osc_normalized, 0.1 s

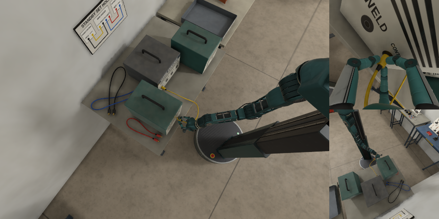R 358 329 868, 77 25 -58, 55 -73 41, 19, tips 0 -19 151, 11 7 149, -18 11 152. Base. Camera 187 577 2102, 24 -16 -96, -62 -78 -3

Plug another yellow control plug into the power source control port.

[-0.014, -0.004, -0.001, 0.005, -0.009, 0.007, 0.69, 0.000, -0.008, 0.001, 0.010, 0.007, 0.003, -0.007, 0.002, 0.000, 0.000, 0.000, 0.000]
